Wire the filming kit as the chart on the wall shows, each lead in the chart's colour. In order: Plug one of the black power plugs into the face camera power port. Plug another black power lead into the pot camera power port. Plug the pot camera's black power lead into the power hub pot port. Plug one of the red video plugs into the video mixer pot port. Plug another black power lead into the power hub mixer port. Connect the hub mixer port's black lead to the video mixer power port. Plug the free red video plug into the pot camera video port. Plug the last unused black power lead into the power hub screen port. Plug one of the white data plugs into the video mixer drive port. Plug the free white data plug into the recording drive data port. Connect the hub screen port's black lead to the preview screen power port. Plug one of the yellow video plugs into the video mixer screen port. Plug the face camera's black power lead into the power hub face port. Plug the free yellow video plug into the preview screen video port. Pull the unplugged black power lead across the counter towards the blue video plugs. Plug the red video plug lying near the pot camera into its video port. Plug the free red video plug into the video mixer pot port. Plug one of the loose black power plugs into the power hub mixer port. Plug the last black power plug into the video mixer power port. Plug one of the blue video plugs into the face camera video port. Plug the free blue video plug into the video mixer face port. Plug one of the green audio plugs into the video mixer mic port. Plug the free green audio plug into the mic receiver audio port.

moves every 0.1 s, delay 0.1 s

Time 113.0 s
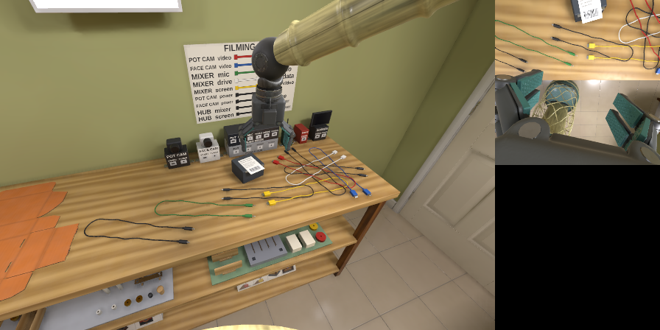C538 R511580375500600500600500504112e595474303 E498538

hold
B500500496
R500500500 B500500487
B500500474
B500500461
R502499499 B500500449
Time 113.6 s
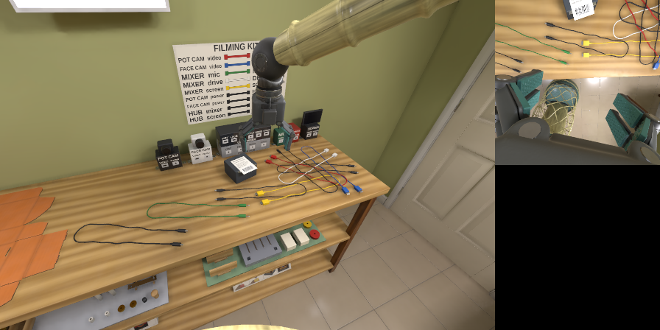C538 R511580375500600500600500504112e596474303 E498538

B500500439
R501500499 B500500433
B500500427
B500500425
B500500425
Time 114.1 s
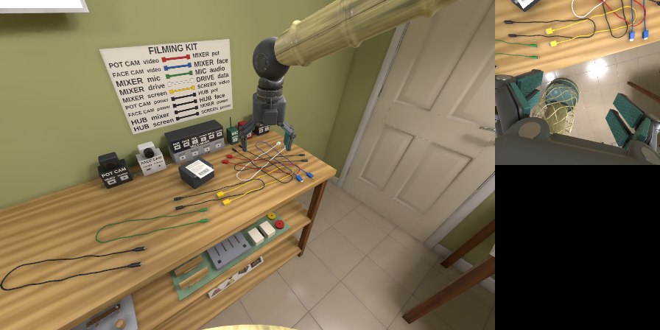C538 R512580375500600500600500504112e596474303 E498538

B500500429
B500500434
B500500441
B500500450
B500500462
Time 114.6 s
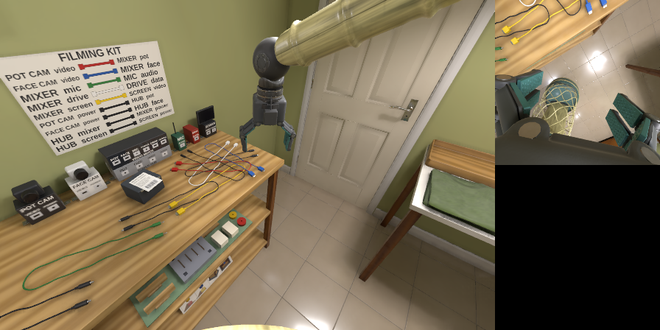C538 R512580375500600500600500504112e596474303 E498538

R498500500 B500500476
B500500489
R497500501 B502500502
B508500515
B514500528
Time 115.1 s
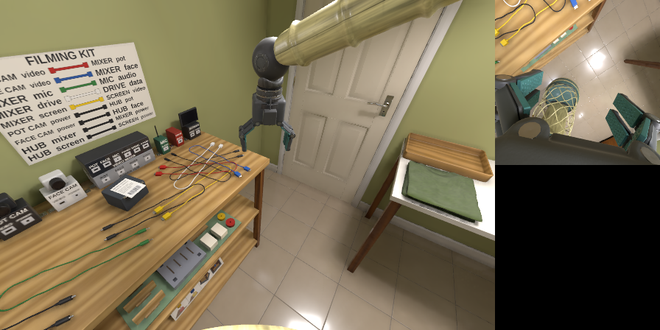C538 R511580375500600500600500504112e595474304 E498538

R498501503 B520501539
B525501550
R497500500 B530502558
B534502566
R498501501 B538502571
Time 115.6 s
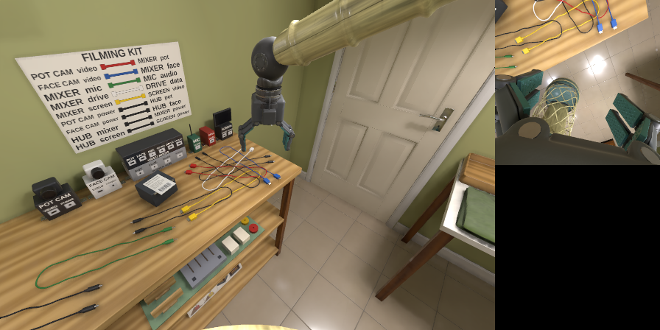C538 R511580375500600500600500504112e595474303 E498538

B539503575
B540503577
B540503574
B539503573
B536502568
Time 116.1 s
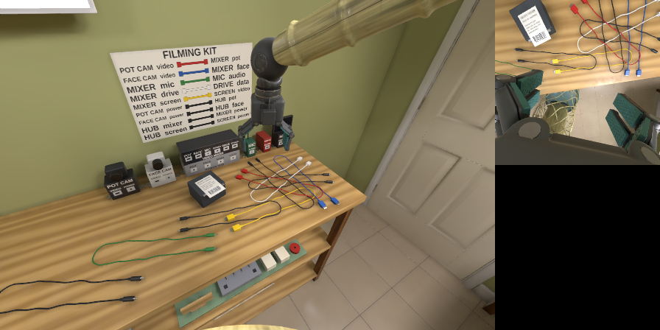C538 R511580375500600500600500504112e595474303 E498538

B532502560
B528502554
B522501543
R500499499 B516501530
B510501520
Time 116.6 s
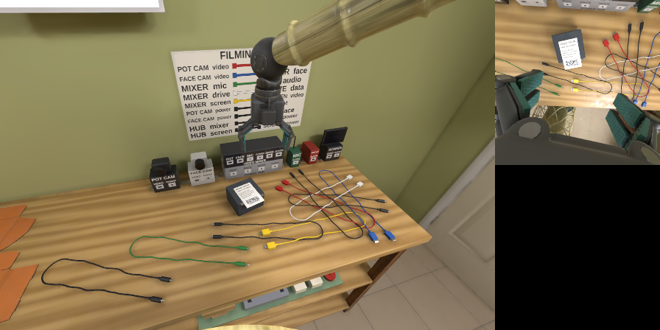C538 R511581375500600499600500504112e595474303 E498538

R502499498
R502499498
hold
hold
hold
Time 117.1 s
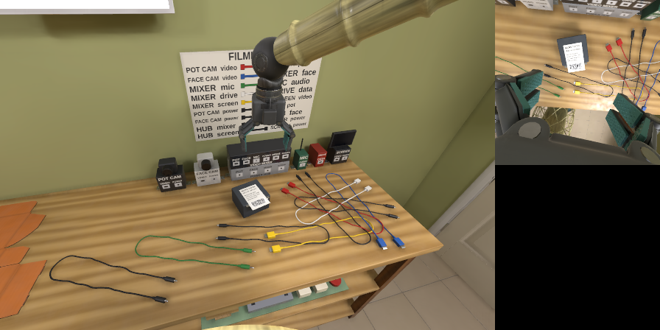C538 R511580375500600500600500504112e595474303 E498538

B500500500 E501502
E508516
E516534
E521543
E516534
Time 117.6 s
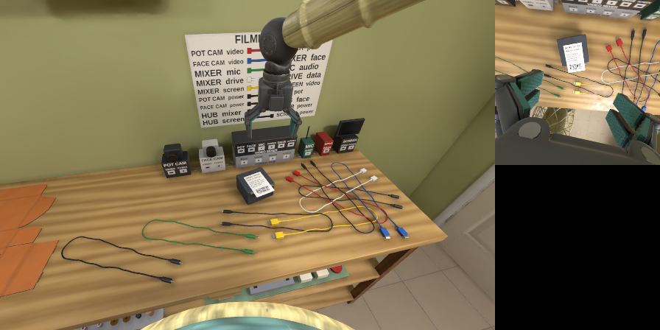C544 R519578375500600500600500499112e599472299 E501544

hold
hold
hold
hold
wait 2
R492496498500489500460
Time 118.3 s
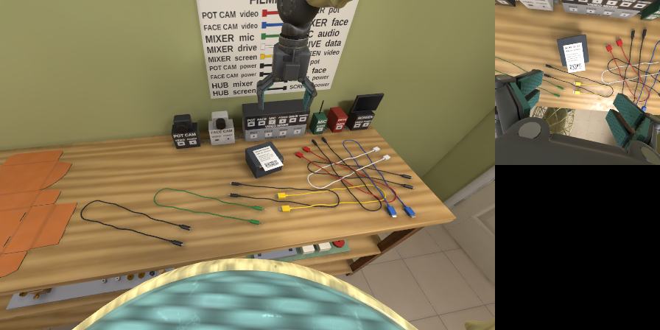C548 R523577375500600500600500496112e601471297 E503548

R483493497501475500460
R473493496502463500460e505512515
R467494494501454500460e506517521
R464501494501449501470e504521527
R465512494501450501500e501523530
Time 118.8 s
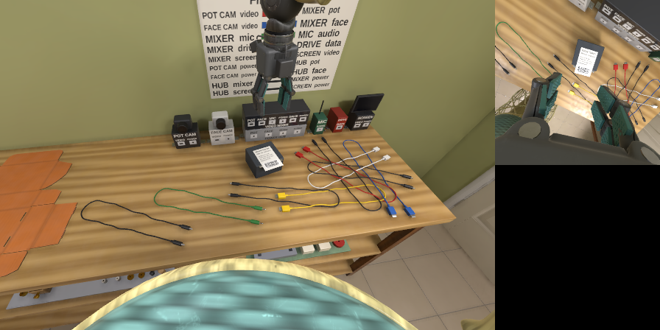C548 R511574373499600502583500556051e603478306 E503548

R471533494501459501500e498526533
R477551496500469502500e495528535
R483560497500477502500e493528534
R489563498500483501500e491527531
R492563497500487501500e489527529
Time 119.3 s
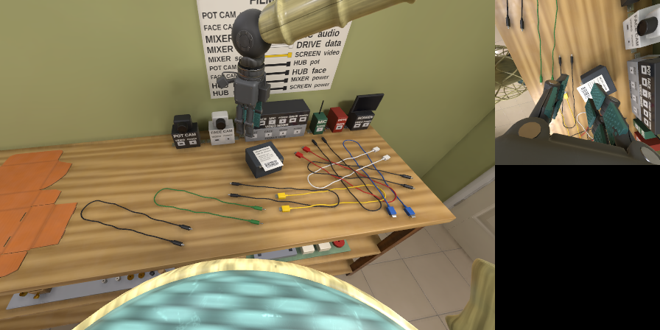C548 R498597371496600501533500594042e599492324 E503548

R492561498501489501500e488526527
R493558498501490501500e487525526
R495552498500492501500e487524523
R496541499500494501500e490520518
R497529499500495500500e492515512
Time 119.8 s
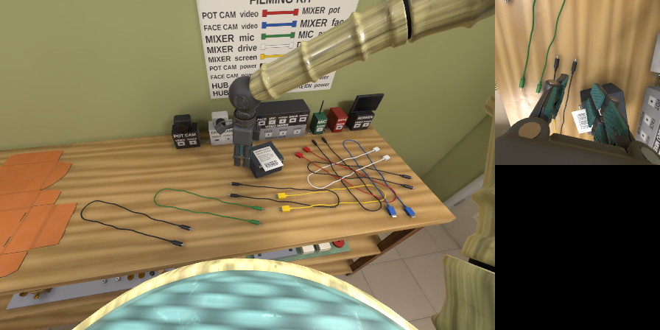C548 R494628370495600500514501599042e592505337 E503548

R498516499e495508507
hold
hold
hold
R500509496503500499477
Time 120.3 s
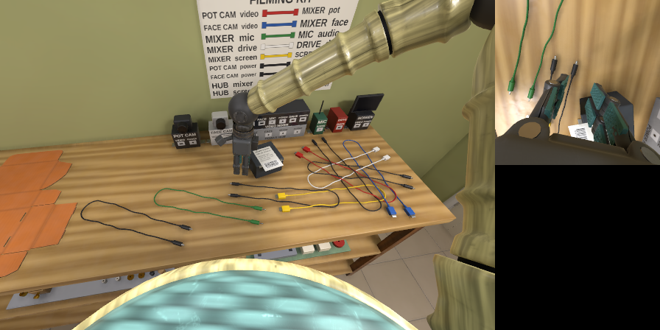C548 R493633370495600500510500599042e591507339 E503548

R499518492506500498500
R498523490506500498500
R498523491505501498500e478498504
R500525494503501498500e481504507
R500525497e485508509
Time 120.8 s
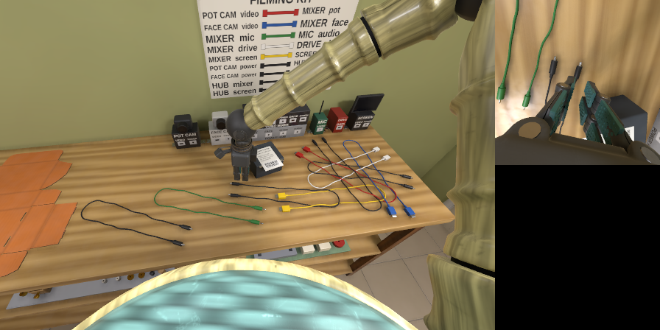C548 R493644366498600509511492599019e580506341 E503548

R500521499e489508508
R500515500e493508506
R500508500e497505504
Re499502501
hold
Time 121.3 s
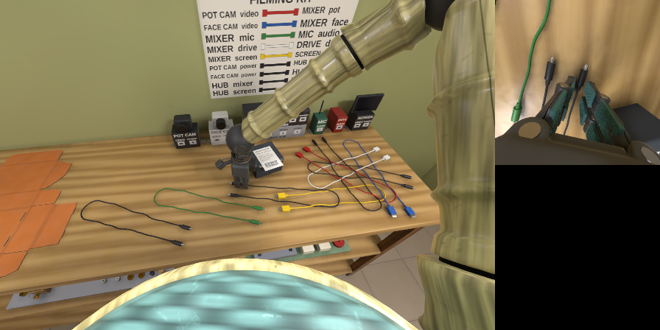C548 R493653365499600509511491599019e577509344 E503548

hold
hold
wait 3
R500501500
R500502500
R500502500
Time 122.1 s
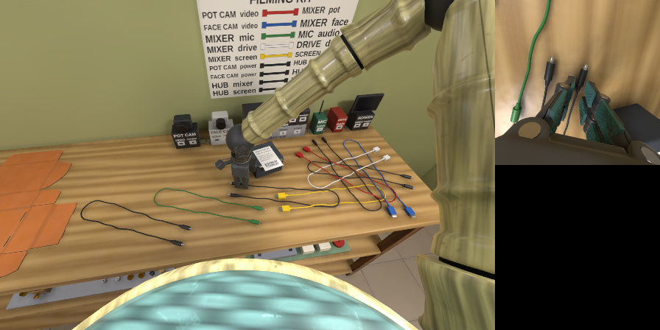C548 R493653365499600509511491599019e577509344 E503548

hold
R499501500
R500502500
R500502500
R500502500
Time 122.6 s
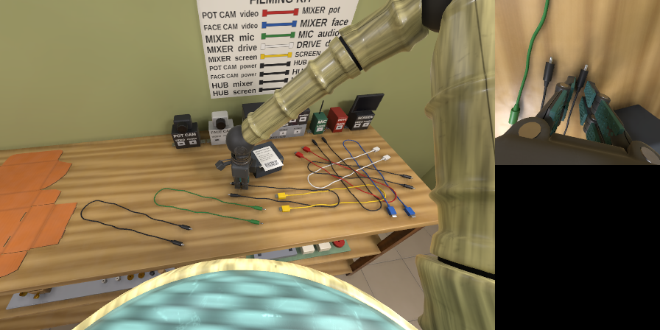C548 R493654365499600509511491599019e576509344 E503548

hold
hold
hold
hold
R500501500
hold
R499502500
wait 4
R500501500
hold
hold
hold
R499501500501500500481
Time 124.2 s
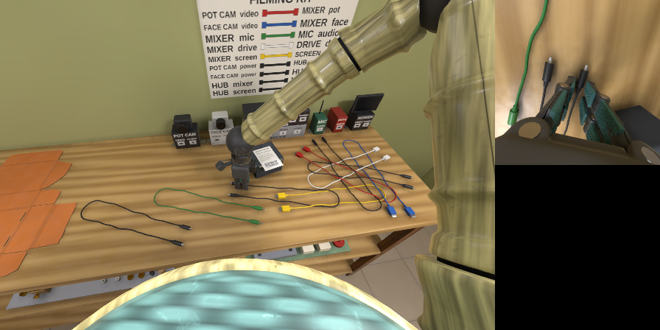C548 R493654366499600509511491599019e576510345 E503548

hold
hold
hold
hold
hold
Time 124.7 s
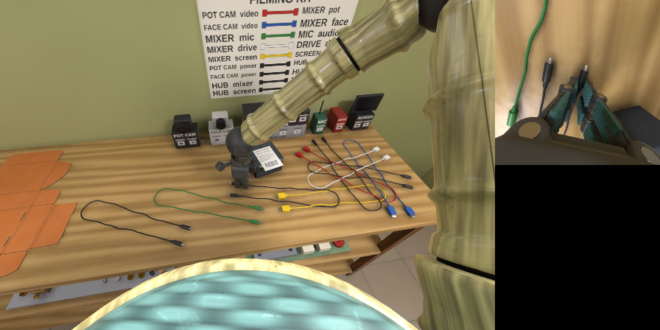C548 R493654366499600510511491599012e575509345 E503548

R501487499499503500500
R502475499499508500500
R501473500500516500500e504482488
R498480501500525500500e496485491
R495486507500529501500e490488494
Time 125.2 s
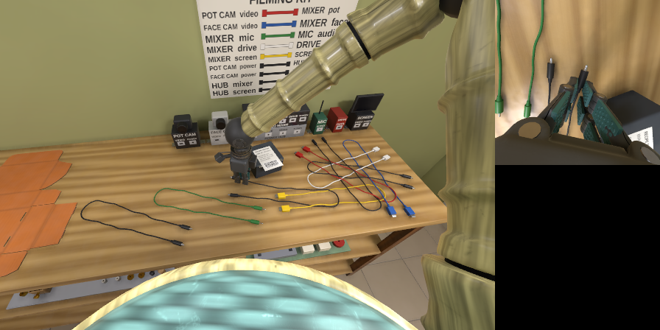C548 R493644366501600509534491593012e576502340 E503548

R494492513499529501500e488493497
R494495518499530502500e488499501
R493498522499530502500e489502503
R492500527499529502500e488505505
R491502531500529503500e487507507
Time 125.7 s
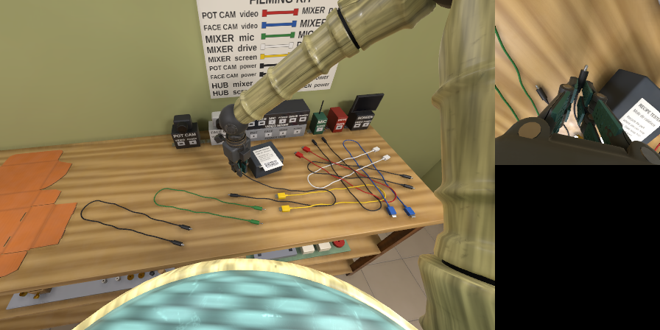C548 R489642376502600506579495560012e570502340 E503548

R491504535500527503500e487510509
R491506538500525503500e487513510
R492509538500521503500e488516511
R492509536501518502500e489517511
R494510529501511501500e491516510
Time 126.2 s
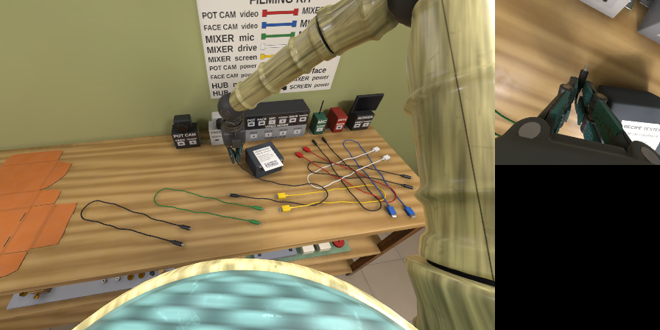C548 R485646396500600504598499520012e564510346 E503548

R496509520501505501500
R498505510
R499501503
hold
hold
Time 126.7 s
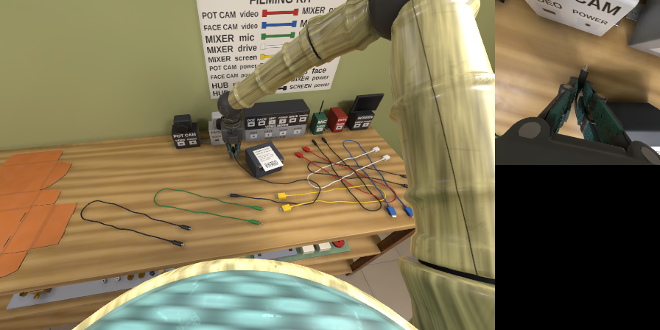C548 R483649402499600505599500516012e562513348 E503548

R496500506
R491500513
R490500515
R491500514
R493499512
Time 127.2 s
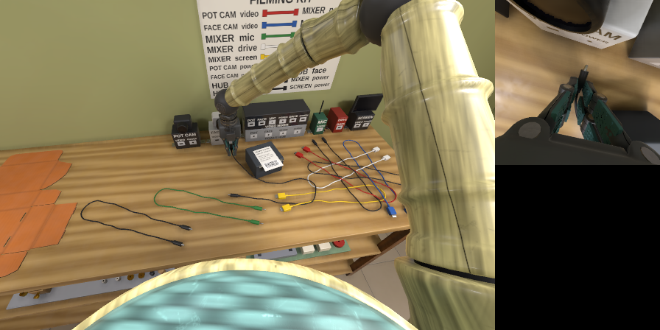C548 R480649407499600504599500516012e559517350 E503548

R495500510
R496500509
R497500508
R499499506e501505502
R500499504
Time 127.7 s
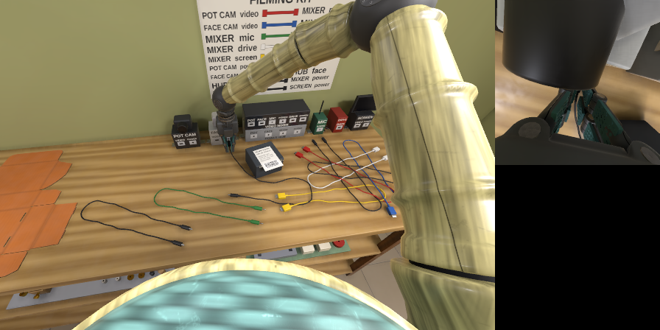C548 R478649412499600504599500516012e557520352 E503548

R500500504
R499500504
R499500504
R499500505
R499499506
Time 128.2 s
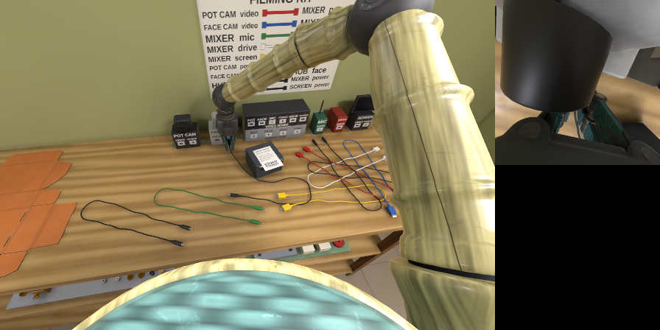C548 R478649414499600504599500516012e557521353 E503548

R499499507
R499500508
R499500508
R499500508
hold
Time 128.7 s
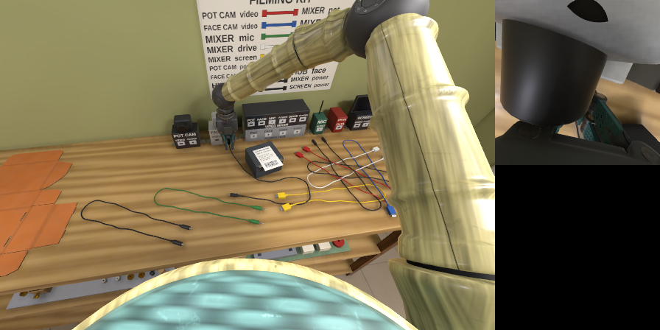C548 R477648416499600504599500516012e556523353 E503548

hold
R500500502
R500500499
R500500498
R500499498
R500499498
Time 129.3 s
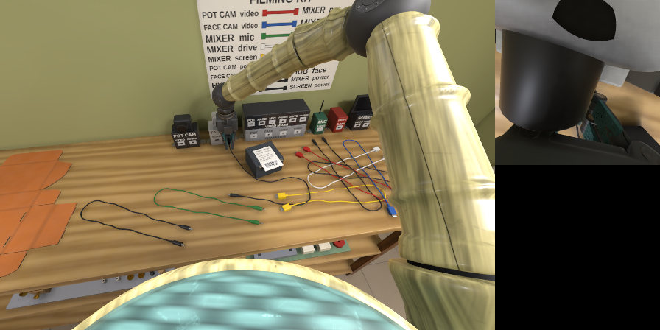C548 R477649416499600505599500516012e556521352 E503548

hold
hold
R500499499
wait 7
R500500500500500500530
hold
hold
hold
hold
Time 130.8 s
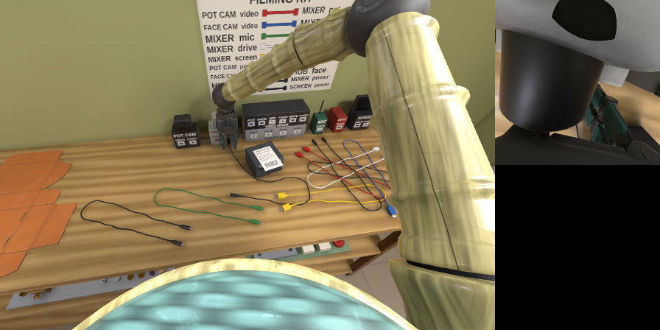C548 R477649416499600505599500516042e556522353 E503548

R500499499
R500497497500499500500
R500487491500496500500
R498477482500489500500
R492475470500472500500e516485492
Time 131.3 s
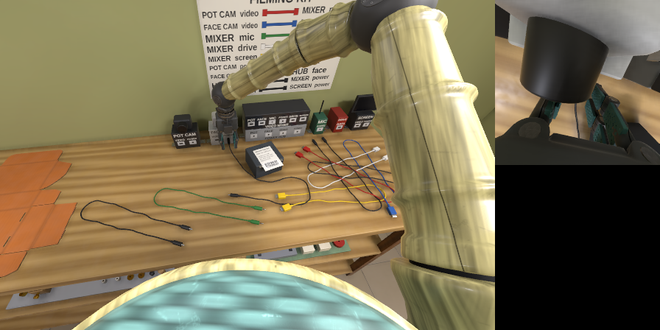C548 R477643412499600505597500524042e558517350 E503548

R486479462500456499500e520493495
R484482460499449499500e520499498
R482483460499446500500e518502500
R482486460499446500500e516505501
R482489459499446500500e512509503
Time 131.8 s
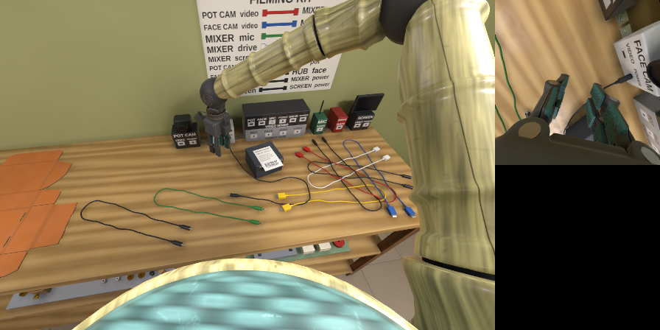C548 R469633390496600503539499592042e568516349 E503548

R483492460499446499500e509512505
R483494459499446500500e505513506
R483497460499446500500e502514506
R483498460499446500500e498515507
R482500459498446500500e494516508
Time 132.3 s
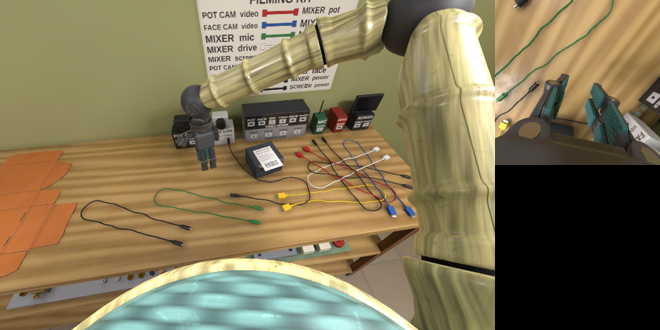C548 R460630368496600498441500581042e570522352 E503548

R483500460499446500500e491514507
R483502459499446499500e487516508
R483501459499446499500e483514507
R483503459499446500500e482515507
R483504460499447500500e481515507
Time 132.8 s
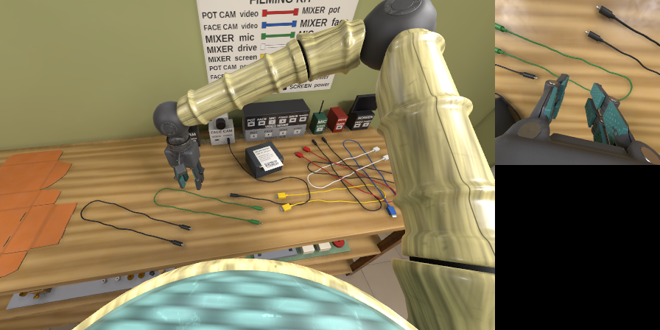C548 R451631346501600495400500491042e563529355 E503548

R483504460499446500500e477515506
R483504461499447500500e475513505
R485505463499451500500e476513504
R486505468499456500500e477511503
R490505475499465500500e481509502
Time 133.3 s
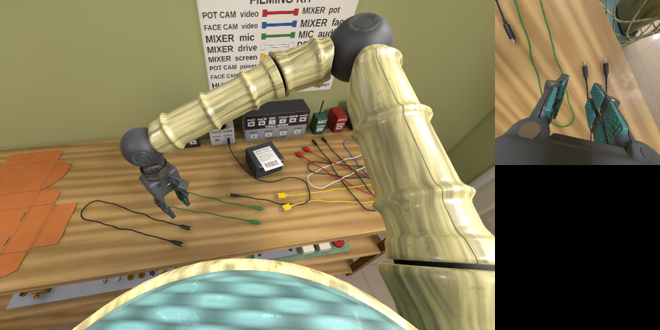C548 R442633326505600497449500414042e550536358 E503548

R492503482500476500500e486506501
R496502490500488500500
hold
hold
R500500500500500500500
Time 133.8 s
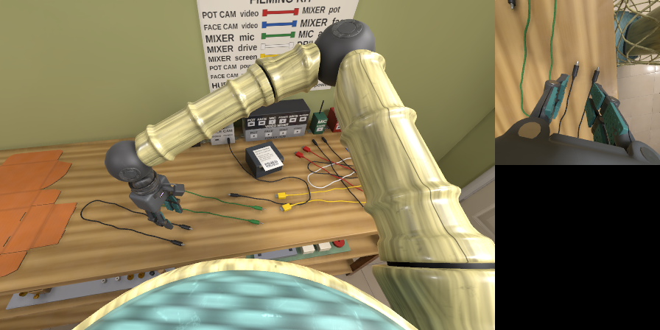C548 R440634321505600499470500405042e546538358 E503548

R500502500500499500491
R501510502
R503520505
R504528506500499500500e500517505
R503532505500498500500e500521506
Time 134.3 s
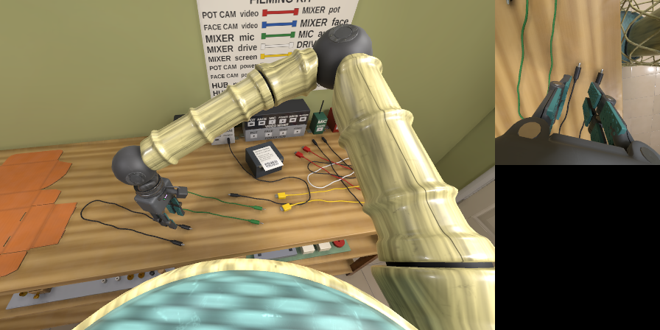C548 R441642323505600499471500404033e545542359 E503548

R502531504
R502526503
R501519500
R501512499
R500506500e502507502
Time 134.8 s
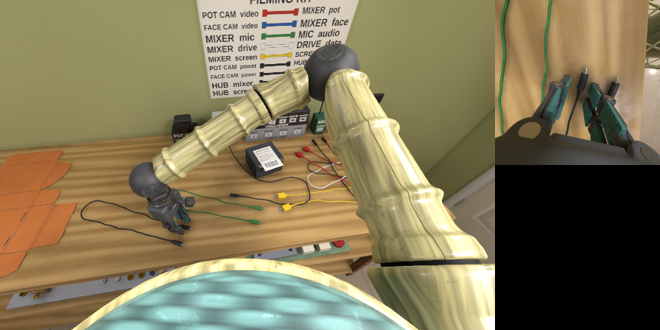C548 R442654324505600499472500404033e544548361 E503548

Re500506501
hold
R500504500500500499500
R500504500500500499490
R500504500500500499490
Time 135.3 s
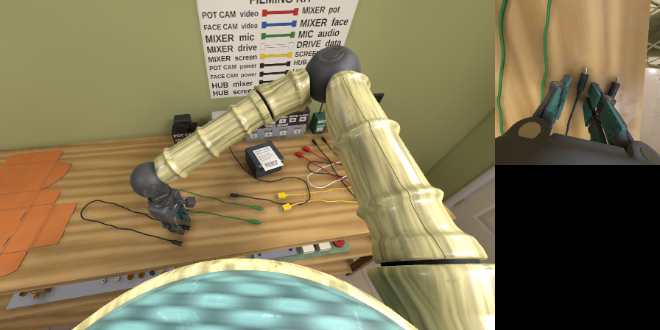C548 R442654324504600498472500404032e545549361 E503548

R500504500500500499490
R500504501500500499476
hold
hold
hold
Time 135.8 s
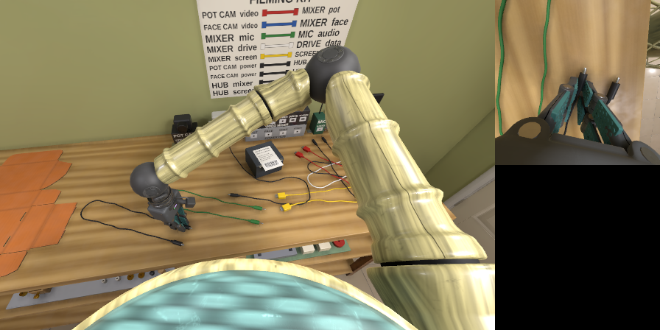C548 R442654324504600498473500404012e545549361 E503548

hold
R498491503500503499500
R497480507500509499500
R498476515500526500500e510487498
R500479523500542500500e513488498
R501483530500549500500e514488498
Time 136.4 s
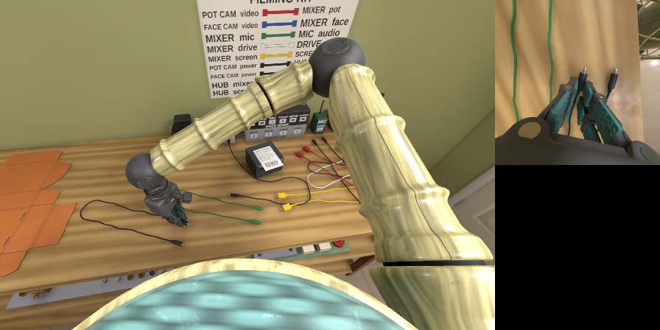C548 R442646329505600497447500415012e548544360 E503548

R500487530501550500500e511487497
R500489529501551500500e511487497
R501490529501552500500e509485496
R502492530501550500500e508486496
R501494531501551500500e506487496
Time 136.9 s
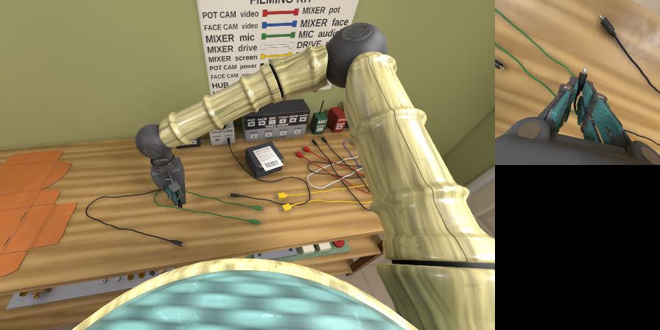C548 R442640345501600495400500495012e553536358 E503548

R500496529501551501500e504487496
R501497529501551500500e500485495
R501497530501552500500e499486495
R501499530501551500500e497487495
R501500531501551500500e494486495
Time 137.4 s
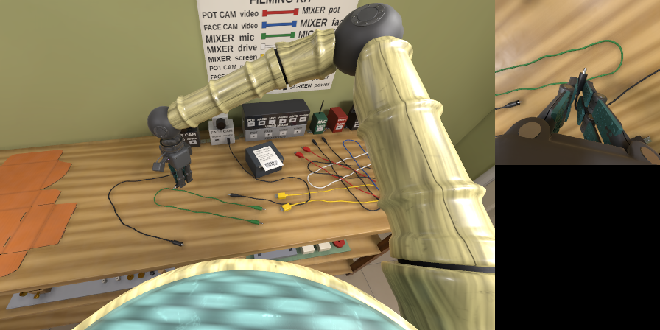C548 R442638362496600497440500580012e553529356 E503548

R501501530501551500500e491484494
R501501529501551500500e489485494
R501503529501551501500e487487494
R501505530501551501500e484489494
R501506530501551500500e481490494
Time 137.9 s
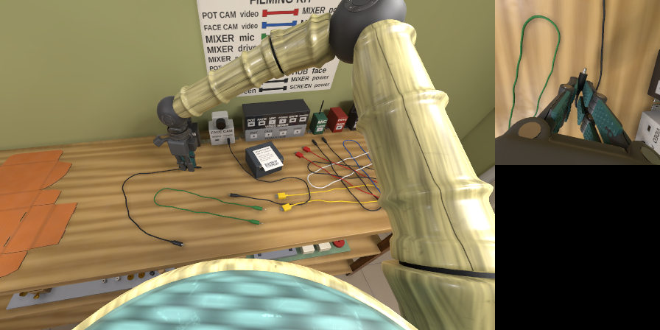C548 R443640378495600501532500595012e547523353 E503548

R501508529501551500500e478492495
R501509529501550500500e477494495
R501511529501546500500e477499497
R501512526500539500500
R500511522500524500500
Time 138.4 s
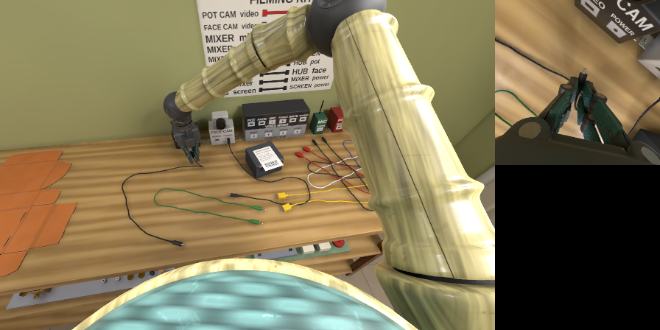C548 R443645394499600504595500533012e535522351 E503548

R499509516501511500500
R499505509501504500500
hold
hold
hold
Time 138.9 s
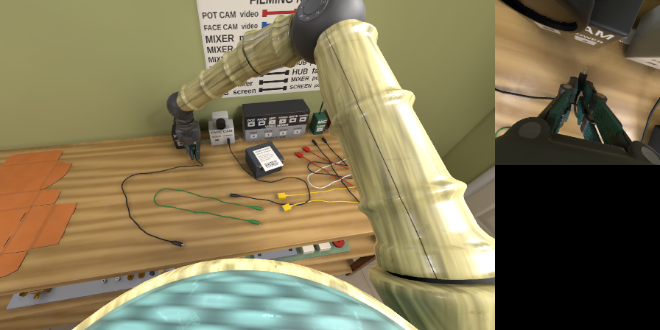C548 R443648400500600504599500516012e533524351 E503548

R495500505
R490500511
R489500512
R492500511
R496500509
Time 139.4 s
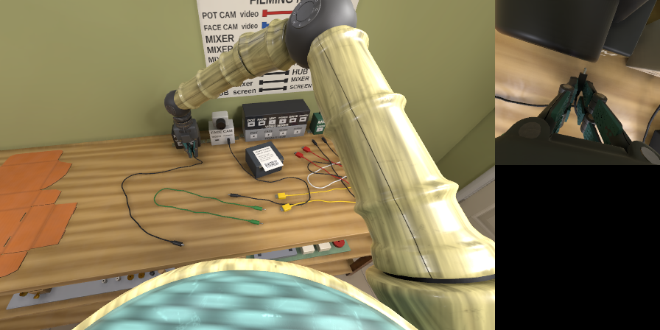C548 R439649404500600504599500516012e529528352 E503548

R498500507
R499500505e502505502
R499500505
R500500504
R499500503
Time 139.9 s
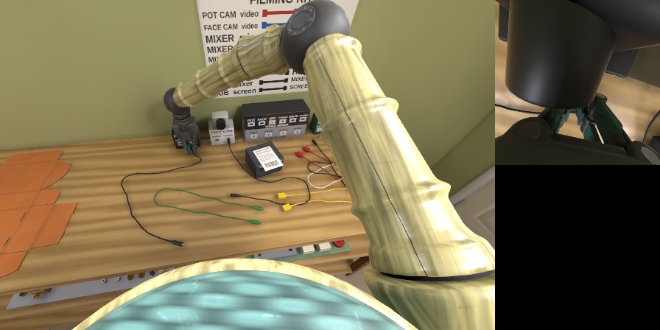C548 R438648408500600504599500516012e529530353 E503548

R499500504
R499499505
R498500507
R498500507
R498500508501500501500
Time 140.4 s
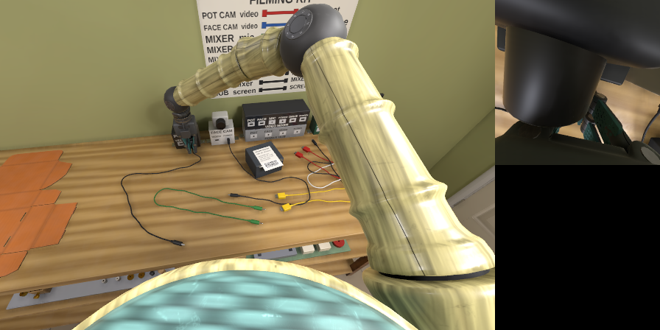C548 R438648410500600504599499516012e528532354 E503548

R498500509
hold
hold
hold
hold
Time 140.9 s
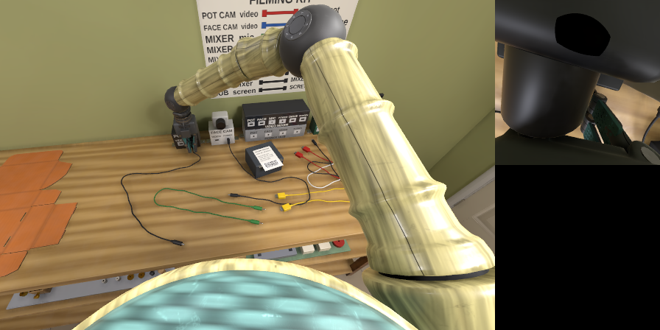C548 R438649411499600506599501516012e528532354 E503548

hold
hold
R499499501
R499500498
R500500496
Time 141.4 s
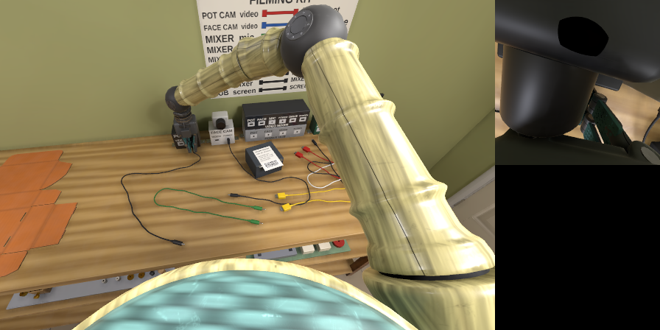C548 R438649411498600505599501516012e529531353 E503548

hold
hold
R500499499500500500500
hold
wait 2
R500500500
